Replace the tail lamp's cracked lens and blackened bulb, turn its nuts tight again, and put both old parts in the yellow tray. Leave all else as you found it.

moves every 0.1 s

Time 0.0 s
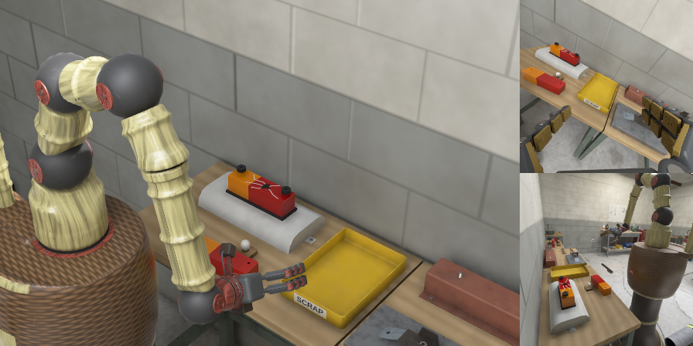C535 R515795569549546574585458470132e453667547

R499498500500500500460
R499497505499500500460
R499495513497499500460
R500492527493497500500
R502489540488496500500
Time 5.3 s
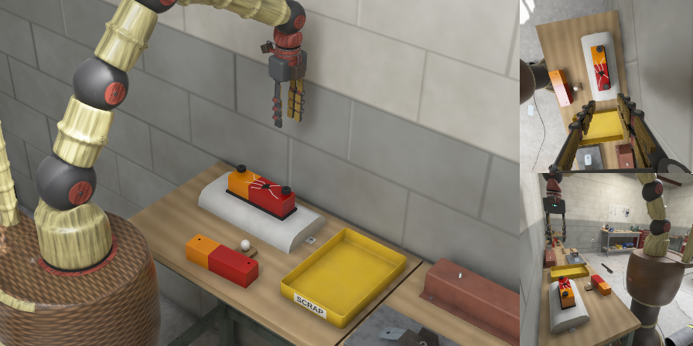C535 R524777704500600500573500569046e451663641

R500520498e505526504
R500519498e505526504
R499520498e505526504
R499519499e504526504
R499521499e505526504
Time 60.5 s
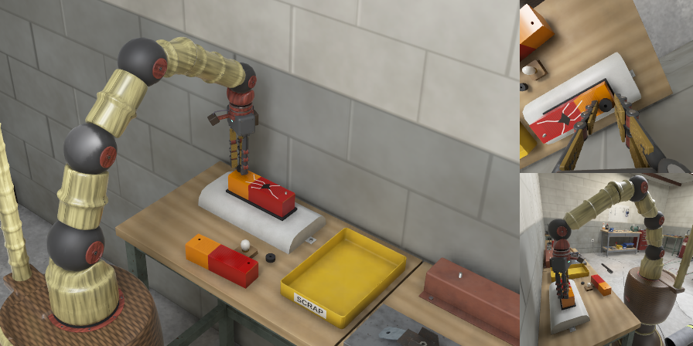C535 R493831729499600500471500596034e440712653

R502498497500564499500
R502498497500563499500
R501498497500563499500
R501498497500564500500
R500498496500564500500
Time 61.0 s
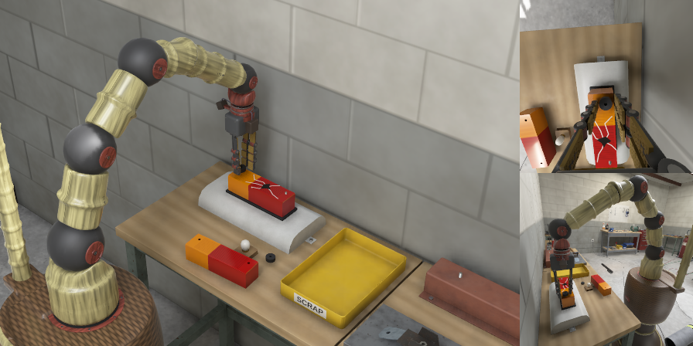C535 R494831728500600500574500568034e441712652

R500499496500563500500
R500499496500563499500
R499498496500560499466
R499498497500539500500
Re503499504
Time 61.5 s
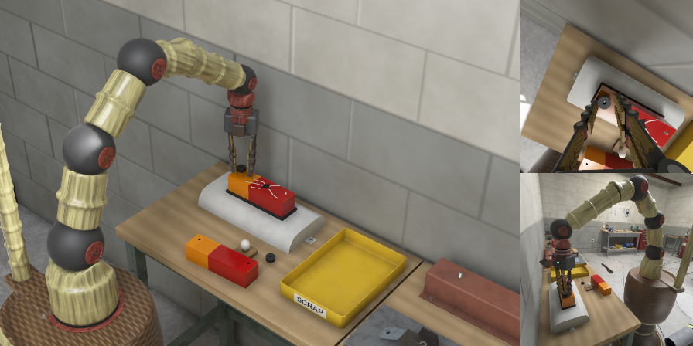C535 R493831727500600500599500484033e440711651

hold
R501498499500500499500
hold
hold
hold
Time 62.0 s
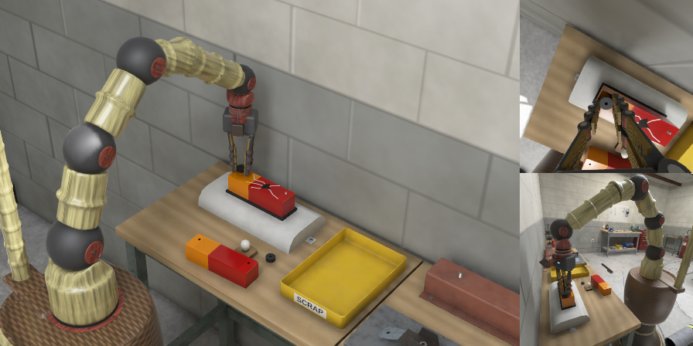C535 R493831727500600500599500484024e440711652

hold
hold
hold
hold
R504497498501475499500
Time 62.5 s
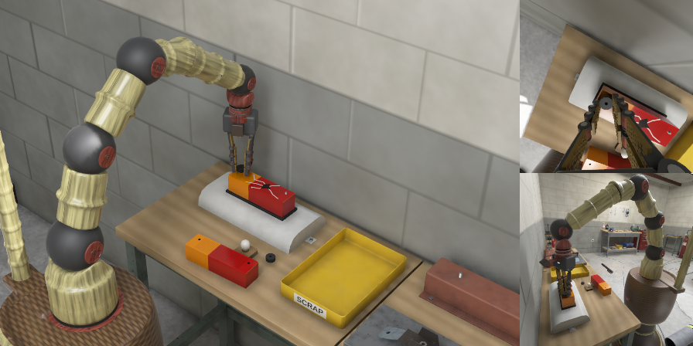C535 R493831727499600500599501486024e440711652

R504497499501450500500
R504497500500437500500
R503497501500436500500
R501497501501435500500
R500497501501435500500
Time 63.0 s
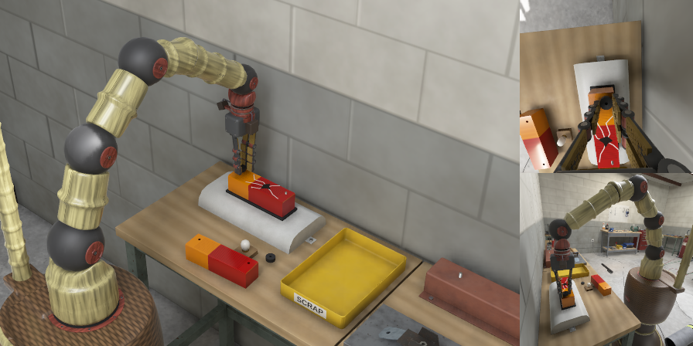C535 R494831728500600500558500581023e441711652

R498497501501435500500
R497497500501436500500
R496497500500436501500
R495497499500436501500
R494497498500436501500
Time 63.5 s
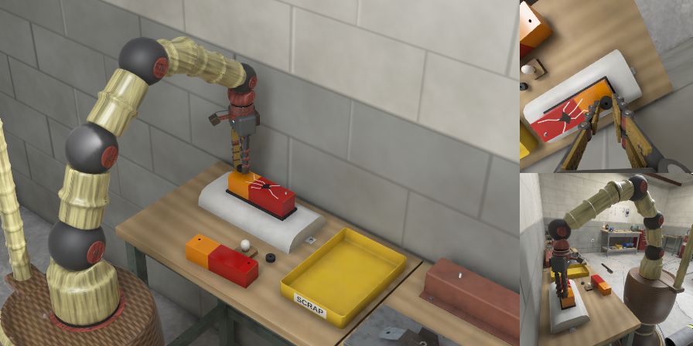C535 R494831729501600500451500587023e440711652

R494497496499437501500
R494497495499437502500
R494497494499436502500
R494497493498436501500
R495497492498436501500
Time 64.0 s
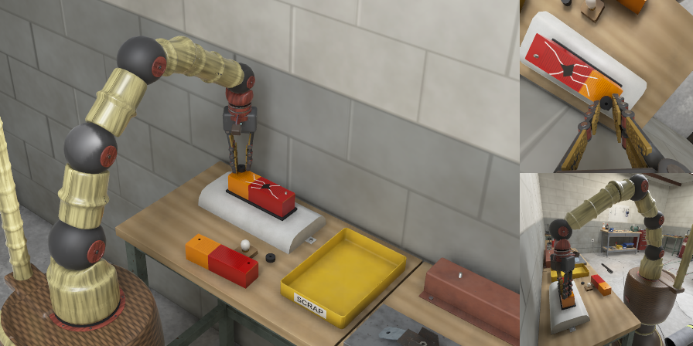C535 R493831730501600501400501494023e439711652

R495497491498436501500
R497497490498436501500
R498497490498437500500
R499497490498437500500
R500497490498437500500
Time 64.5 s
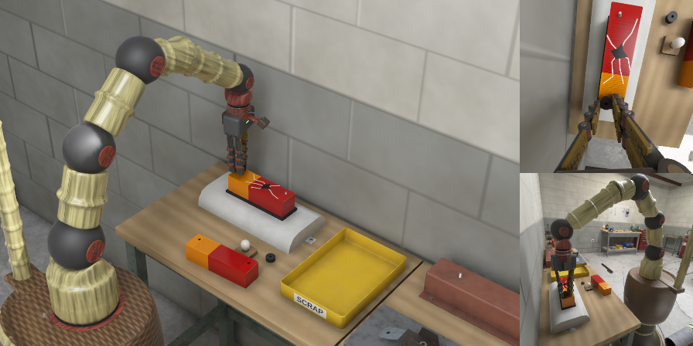C535 R492831729500600502462501407023e439710651

R501497490498436499500
R503497491498436499500
R503497492499441499510
R504497493499462499500
R503497494499484499500
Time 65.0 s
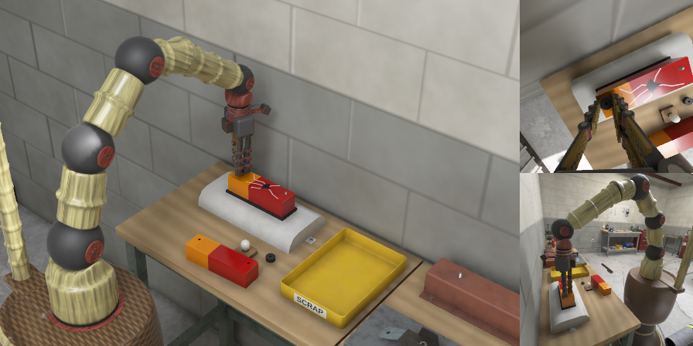C535 R492831728500600501549501413024e439710651

R503497494
hold
hold
hold
hold
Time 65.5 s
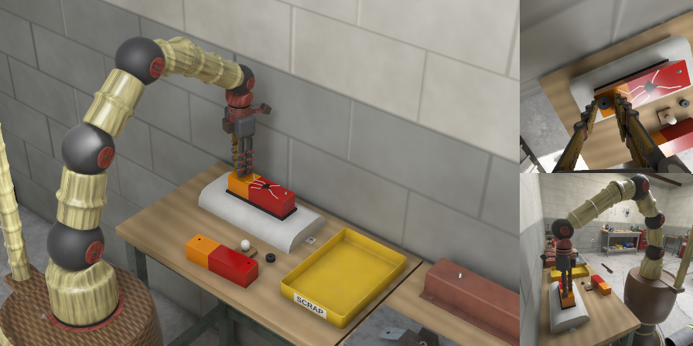C535 R492831727500600501550500414034e439710651

R500498498499526500500
R500498498499551500500
R500498499500564499500
R500499499500565499500
R499499499500565500500
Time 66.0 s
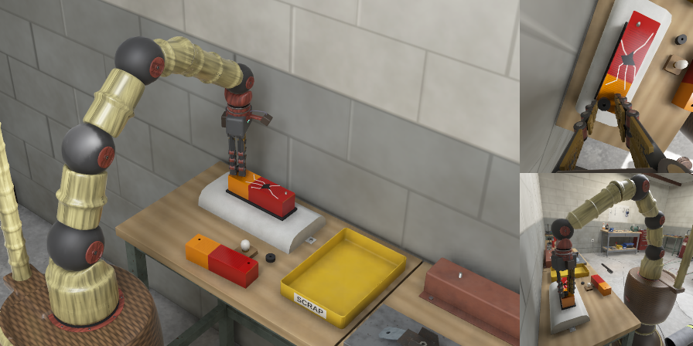C535 R492831728501600500475501403034e439711651

R499499499499565500500
R500499500499565500500
R500498500499565500500
R500498500500565500500
R500498500500564500500
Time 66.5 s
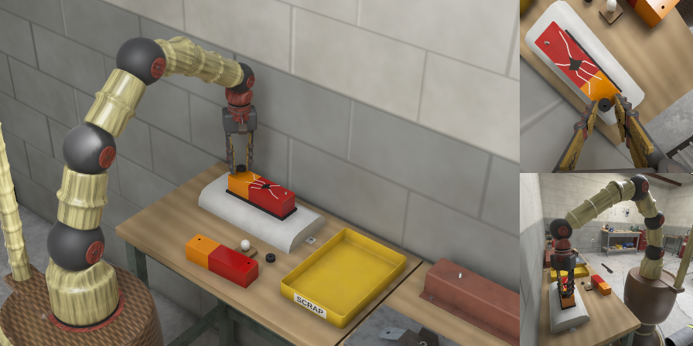C535 R492831729500600500400500493034e440711652

R501499499500563500500
R502499499500563500500
R502499499500564500500
R502498499499564500500
R502498499499564500500
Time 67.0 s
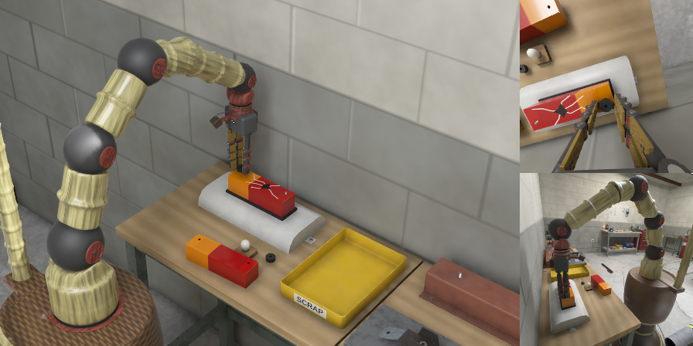C535 R493831729499600499450500587034e440712653

R502498498500563499500
R501498498500563499500
R501498497500563499500
R501498497500564500500
R501499497500564500500
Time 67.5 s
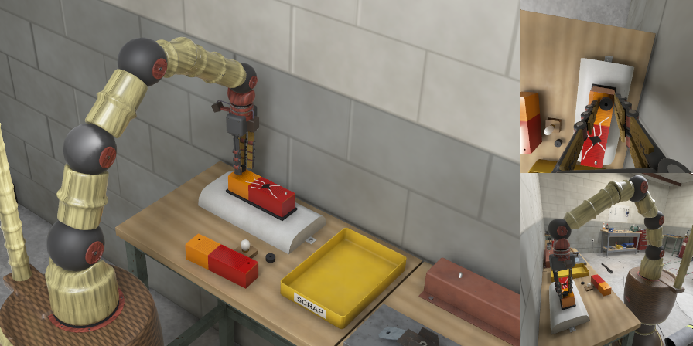C535 R494831728500600500557500582034e441712652

R500498497500564500500
R499498496500563499500
R499498496500563499500
R499498497500559499466
R499498498500539500500
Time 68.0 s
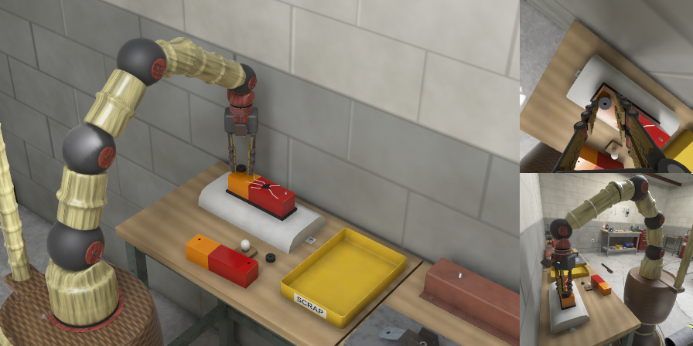C535 R493831727500600500599500490034e440711651

R500498499500516500500
Re503499504
hold
R501498498
hold
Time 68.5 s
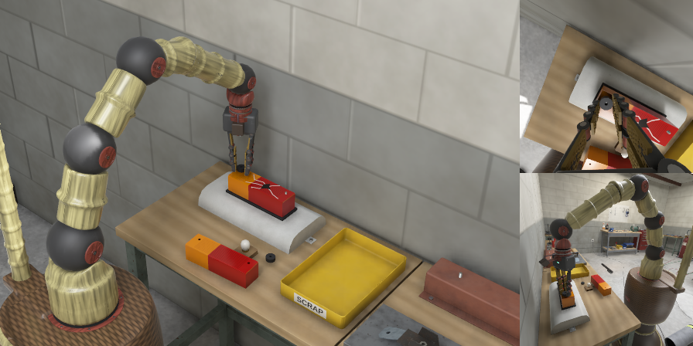C535 R493831727500600500599500484026e440711652

hold
hold
hold
hold
hold
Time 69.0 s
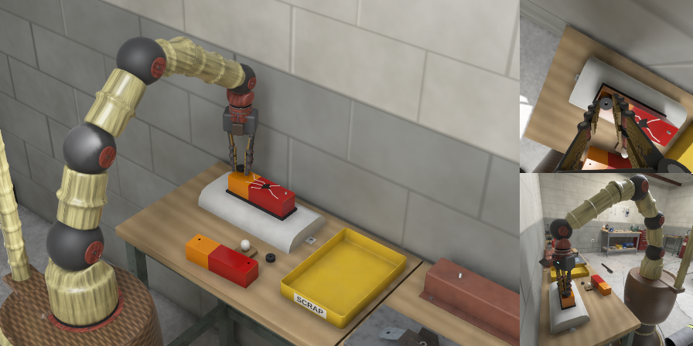C535 R493831727499600500599501484025e440711652

R503498498501475499500
R503498499501450500500
R503498500500437500500
R502498500500436500500
R501498501501435500500
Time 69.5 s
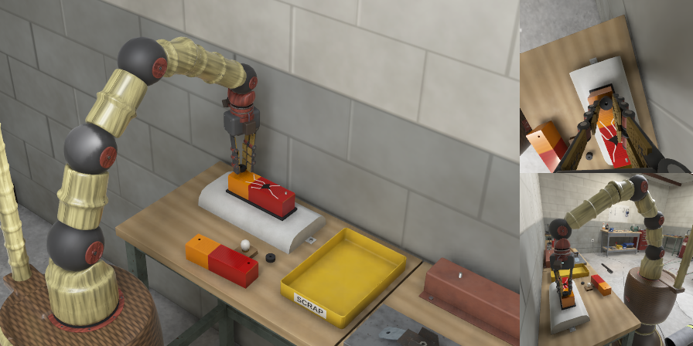C535 R494831728500600500575500566025e441711652

R500498501501435500500
R499498501501436500500
R498498500500436500500
R497498500500436501500
R496498499500436501500
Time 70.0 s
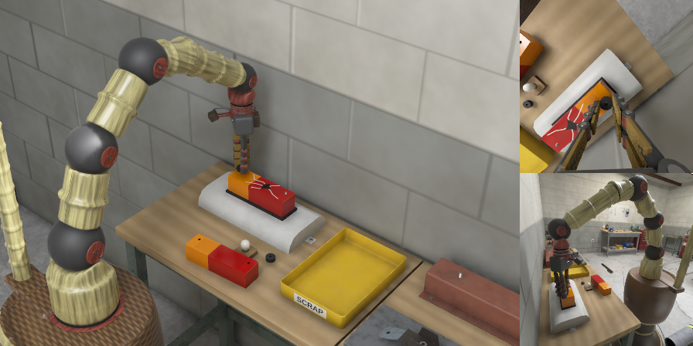C535 R494831729500600500472500596025e440712653

R496498498500437501500
R495497497500437501500
R495497497500436501500
R496497497500436501500
R496497496499437502500
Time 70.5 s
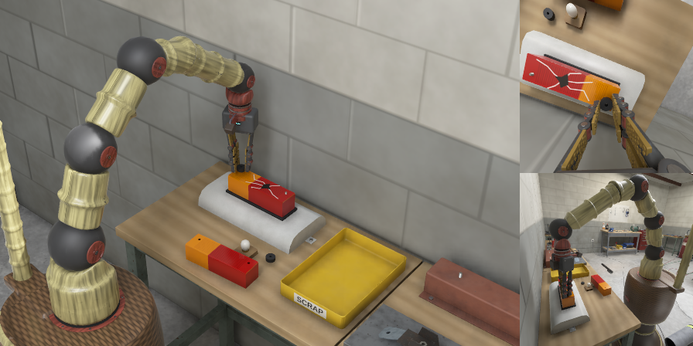C535 R493831729501600500401501516024e440711652

R496497495499437501500
R497497495499436501500
R497497494499436501500
R497497494499437501500
R498497493499437501500
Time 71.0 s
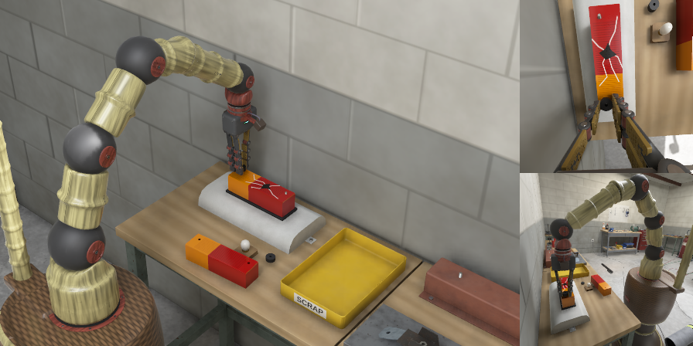C535 R492831729501600501442501418024e439711651

R499497493499436501500
R500497493499436500500
R500497493499437500500
R501497494499441500510
R501497494499461500500
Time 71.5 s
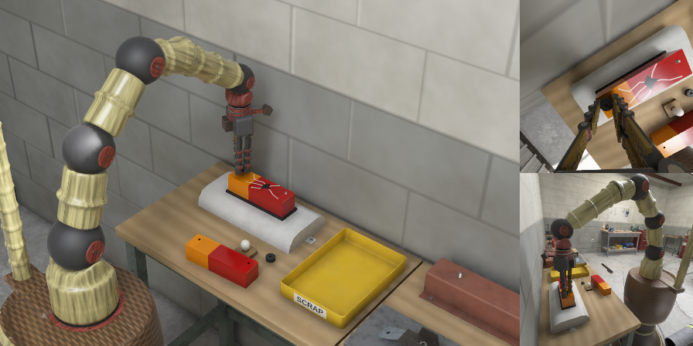C535 R492831728500600501545501410024e439710651

hold
hold
hold
hold
R500499499499500500500
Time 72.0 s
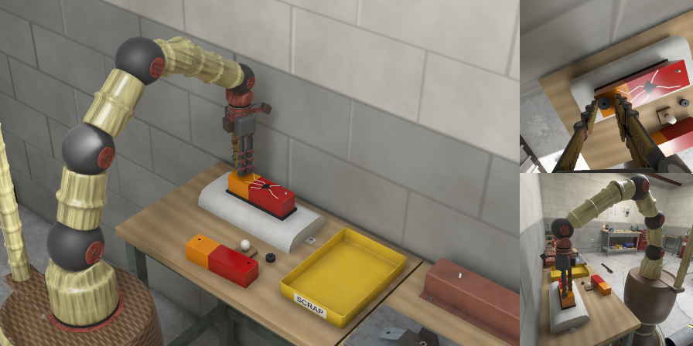C535 R492830727500600501550500413034e439710651

hold
hold
hold
hold
R499499499500525500500
R499499500500550500500
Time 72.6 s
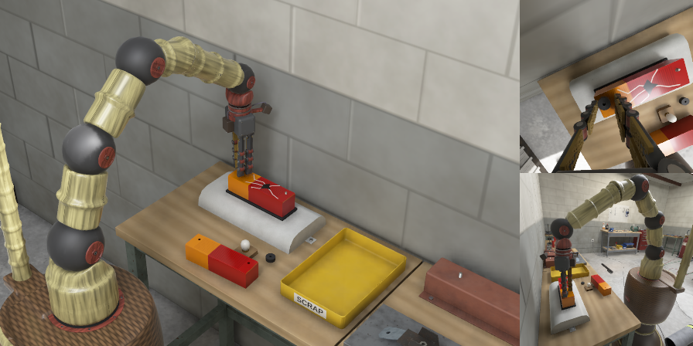C535 R492831727500600500540500408034e440711651

R499498500500563499500
R499498500500564499500
R499498500500564500500
R500498500500564500500
R500498500500563500500
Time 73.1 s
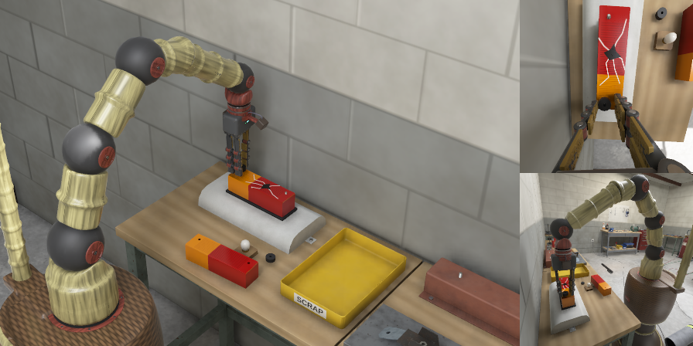C535 R492831728500600500435500424034e440711652

R500498500500563500500
R500498500500564500500
R501498500499564500500
R501498500499563500500
R501499500500563500500
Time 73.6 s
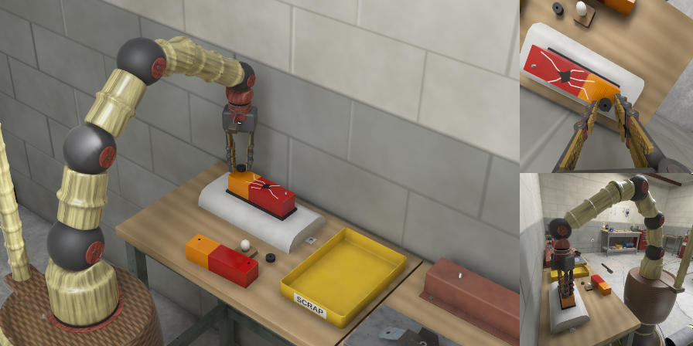C535 R492831729500600499403500526034e440712653

R501499499500564499500
R501498498500564499500
R501498498500564500500
R502498498500563500500
R502499498500563500500
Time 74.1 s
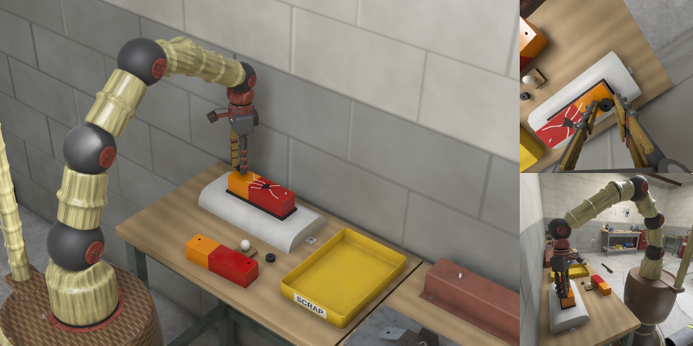C535 R493831729499600500482500598034e440712653

R501498498500563499500
R500498497500564499500
R500498497500564500500
R500498496500564500500
R500498497500563500500
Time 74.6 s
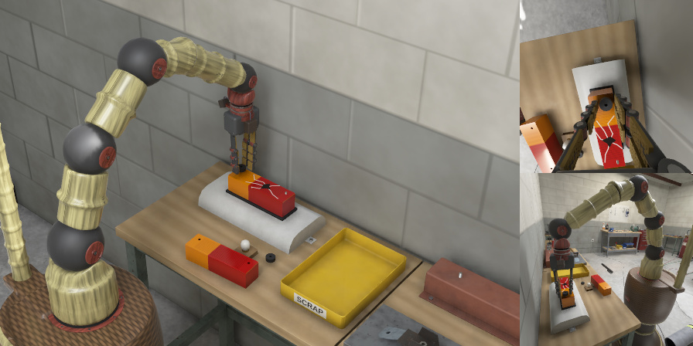C535 R493831728500600500581500559034e440712652

R499498497500563499500
R499498497500559499466
R499498498500539500500
R500498499500516500500
R500499499
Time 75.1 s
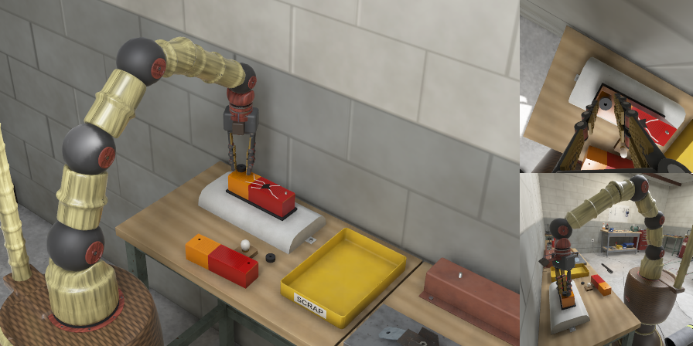C535 R493831728500600500599500484032e440711652

Re503499504
hold
hold
hold
hold
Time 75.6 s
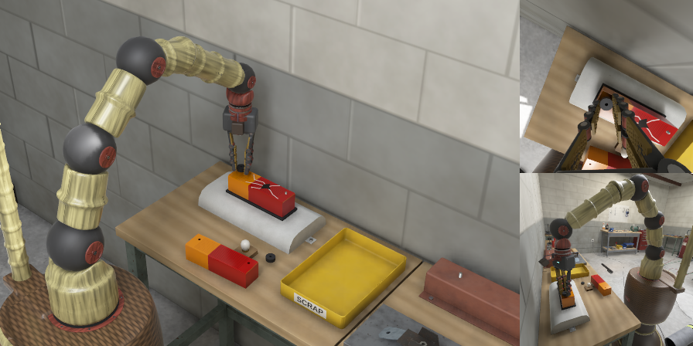C535 R493831728500600500599500484024e440711652

hold
hold
hold
R502498498500475500500
R502498499501450500500
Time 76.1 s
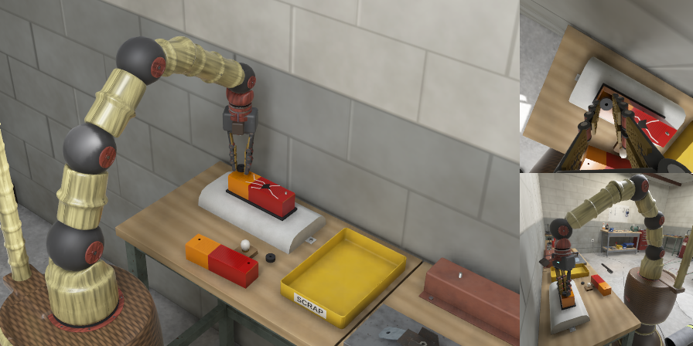C535 R493831728500600500600500495024e440711652

R502498499501437500500
R502497500501436500500
R501497501500435500500
R500497501500435500500
R500497501500435501500
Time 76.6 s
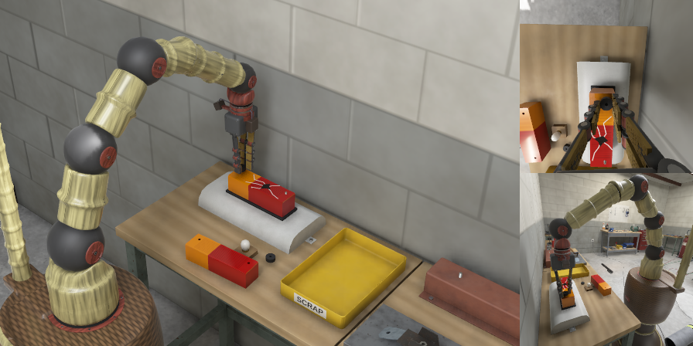C535 R493831728500600500549500587024e440711652

R499497501500435501500
R498497501500436501500
R497496500500436501500
R497496500500436501500
R496496499500436501500
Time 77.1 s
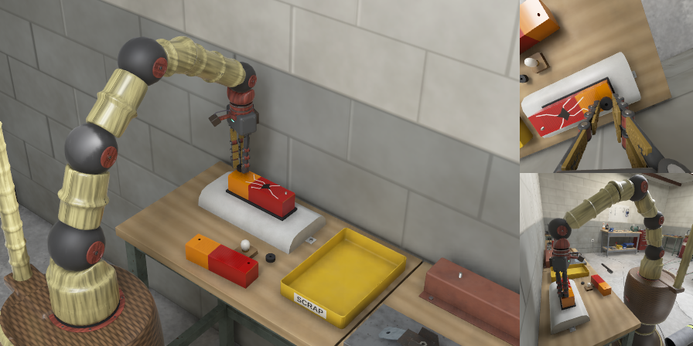C535 R493831729500600500443500582024e440711652

R496496498500436501500
R496496498500435501500
R496496497499435501500
R496495496499436501500
R496495496499436501500
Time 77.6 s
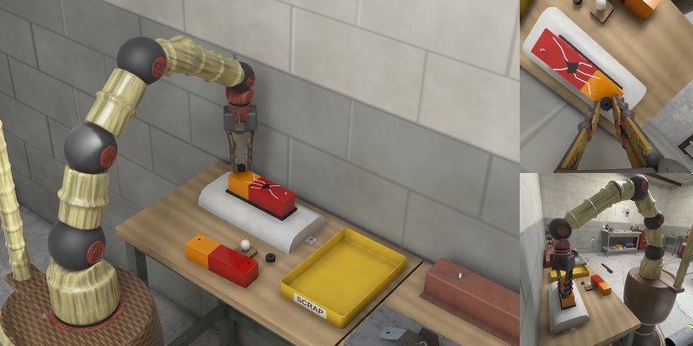C535 R493831729501600500400501495024e439711652

R497495495499436501500
R498495495499435501500
R498495494499435501500
R499495494499436501500
R500494494499436500500
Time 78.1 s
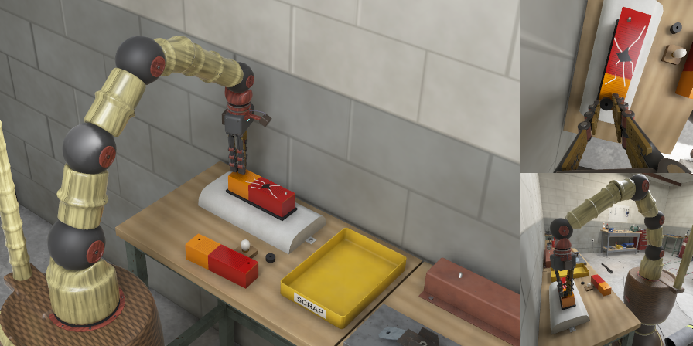C535 R492831729501600501472501404024e439710651

R500494495499436500500
R501494495499440500500
R501494496499461500500
R501494496499483500500
hold
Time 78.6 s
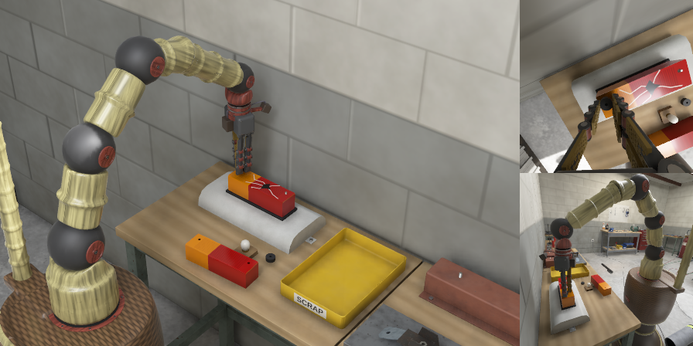C535 R492830728500600501549500413024e439710651

hold
R501494496499500500510
hold
hold
hold
hold
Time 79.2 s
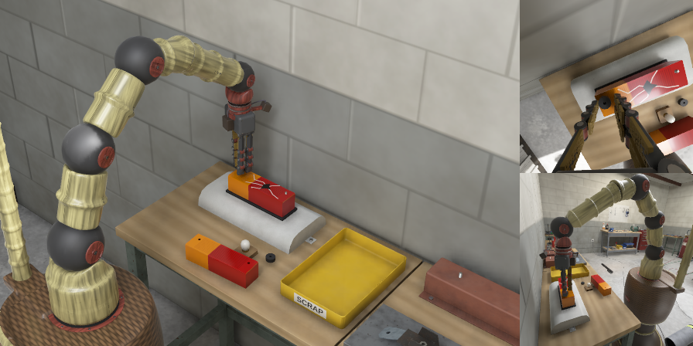C535 R492829727500600500550500413034e439710651

R500499500500500500500
R500500500
hold
hold
hold
R499499499500525500500
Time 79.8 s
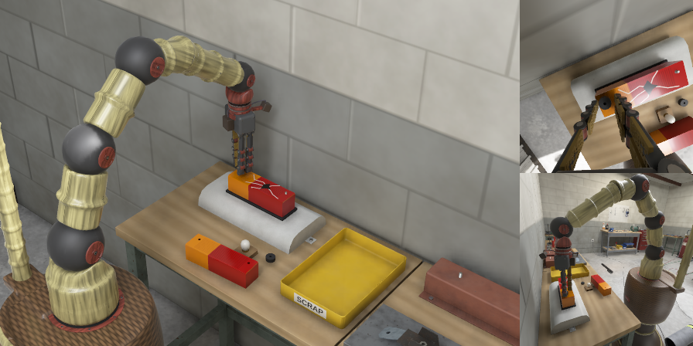C535 R492829728500600500550500413034e439710651

R499499499500550500500
R499500500500563500500
R499499500500563499500
R499500500500564499500
R500499500500564500500
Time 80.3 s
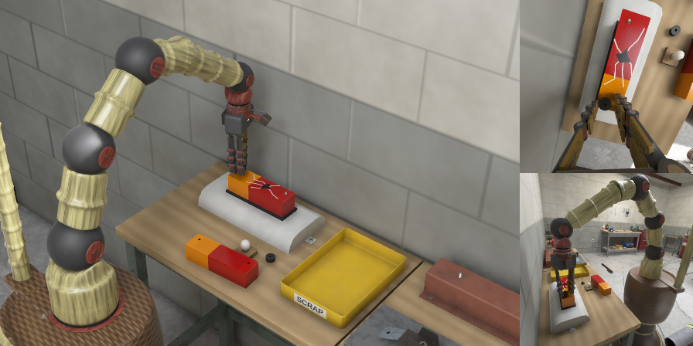C535 R492830728501600500453500411034e439711652

R500500500500564500500
R501499500500559500466
R500499499500538500500
R500498498500516500500
hold
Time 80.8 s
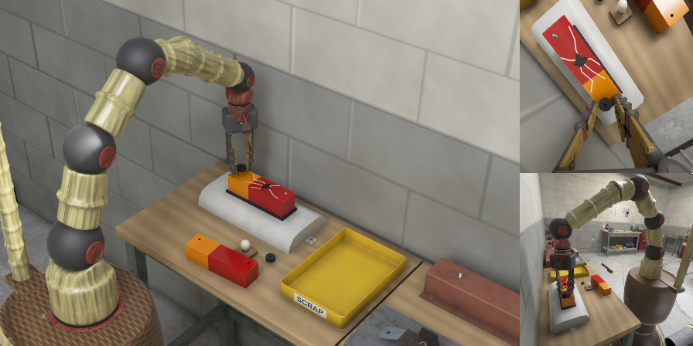C535 R492831729500600500404500471034e440711652

hold
hold
R497498498
hold
hold
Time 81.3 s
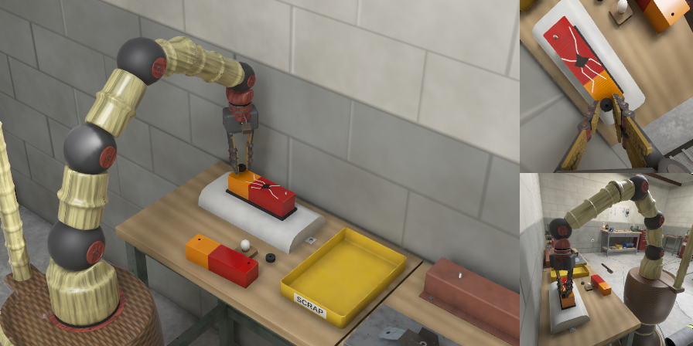C535 R493831729501600500404501472024e440711652

hold
hold
hold
R497498497500474501500
R497497497500449501500
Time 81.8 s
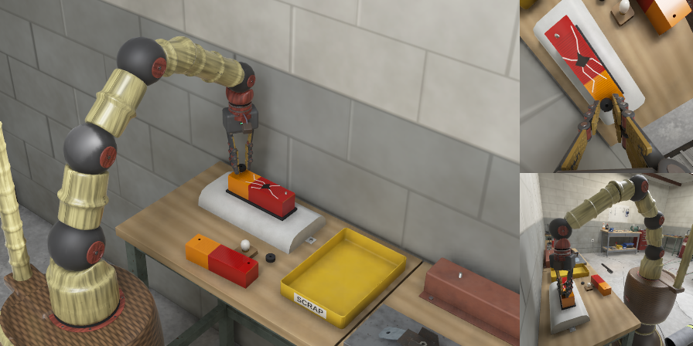C535 R493831729501600500405501470024e440711652

R497497497500437501500
R497496496500436501500
R497496496500435501500
R498495495499435501500
R499495495499436501500
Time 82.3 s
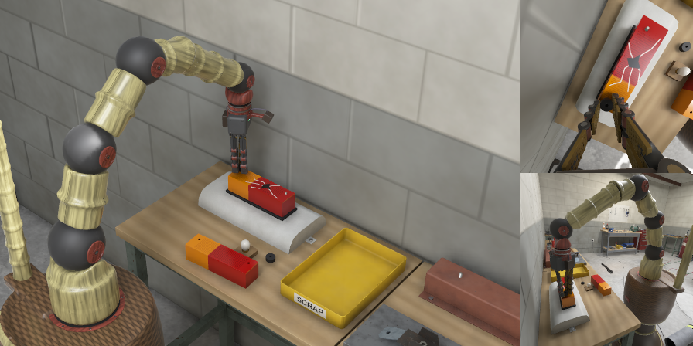C535 R493831729501600500494500400024e439711651

R499494495499440501500
R499494495500460501500
hold
R499494496499496500500
hold
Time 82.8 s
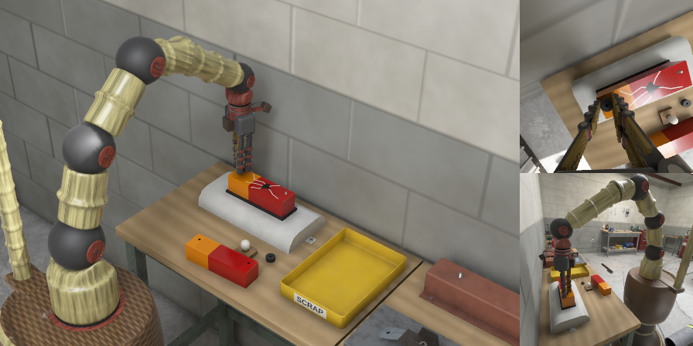C535 R493831729501600501549500413024e439710651

hold
R500494496499500500510
hold
hold
hold
R500495496
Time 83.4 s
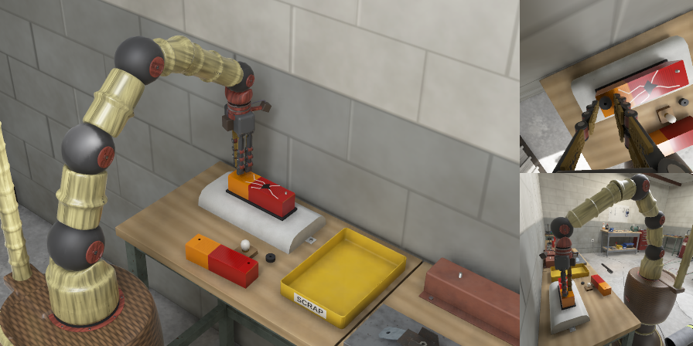C535 R492829727501600500549500413034e439710651

hold
hold
hold
hold
hold
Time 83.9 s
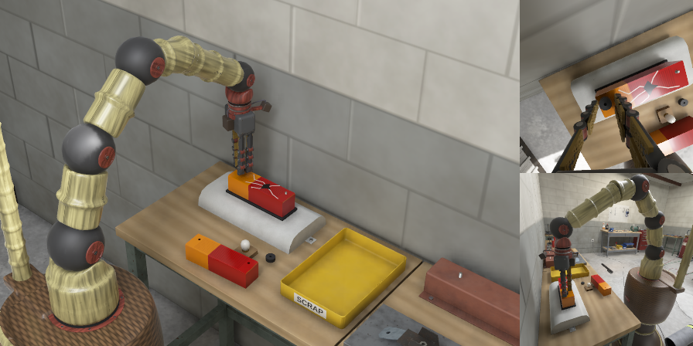C535 R493830728501600500549499413034e439711651

hold
hold
R500498499500525500500
R499499499500550500500
R499499500501562500500
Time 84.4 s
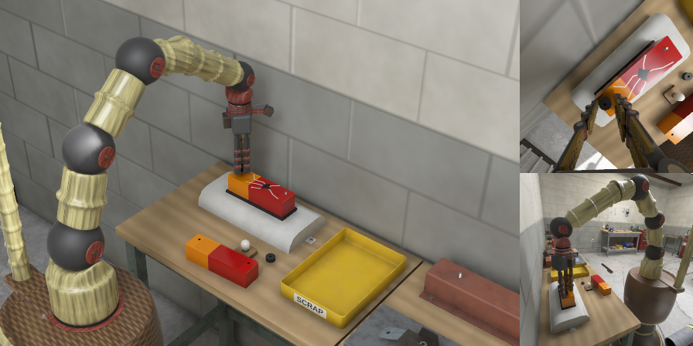C535 R492830728500600500507500400034e439711651

R499499500500563500500
R500498499500564500500
R500499499500564499500
R500499500500563499500
R500498500500563500500
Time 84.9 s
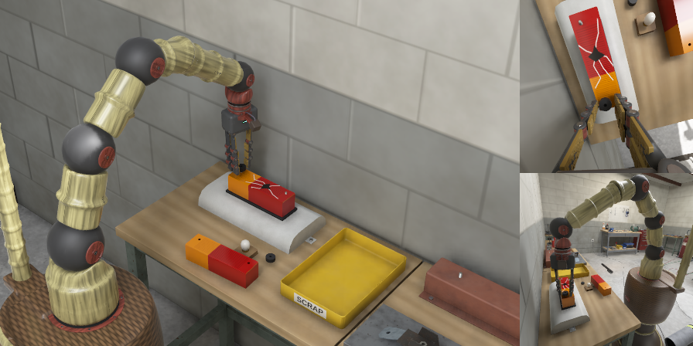C535 R492830729500600500414500450034e439711652

R500498500500564500500
R501499499500564500500
R501499499500563500500
R501499499500563500500
R501498499500564500500
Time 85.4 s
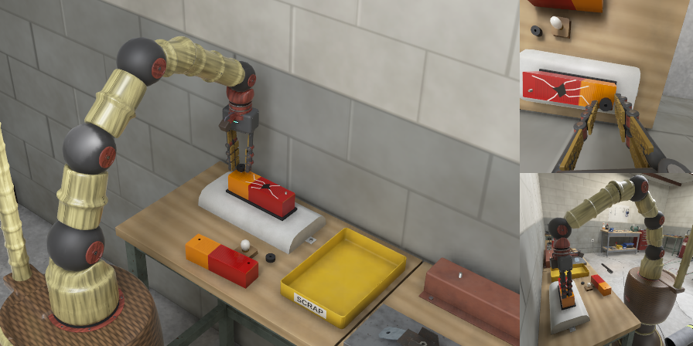C535 R493830729500600500417500556034e440712652

R501498499500564500500
R501499498500563499500
R501499498500563499500
R500499498500564500500
R500498498500564500500
